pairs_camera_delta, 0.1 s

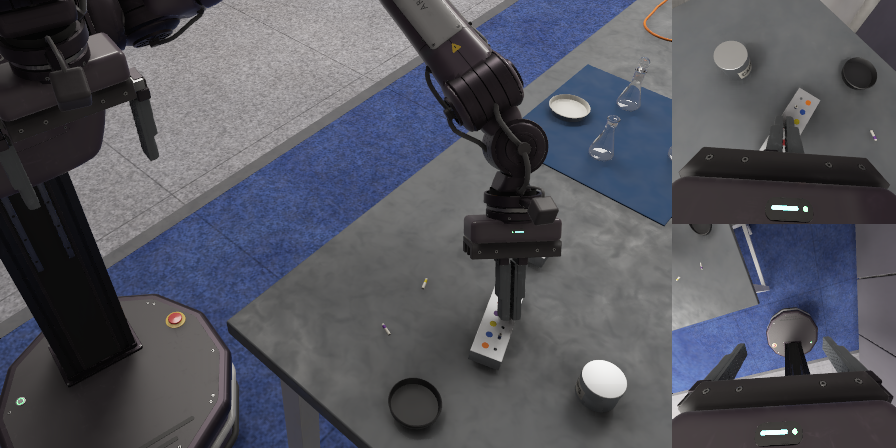R -238 -53 632, 0 69 72, -81 42 -40, 110. L 221 109 831, 2 98 20, -100 3 -4, 3. Camera 715, 0 -69 -72

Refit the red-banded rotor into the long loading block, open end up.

R: position x=+0 y=+0 z=+0 rotation rx=+0.0 ry=+0.1 rz=-0.1 | L: position x=+0 y=+0 z=+0 rotation rx=+0.0 ry=+0.0 rz=-0.1 grip=-3
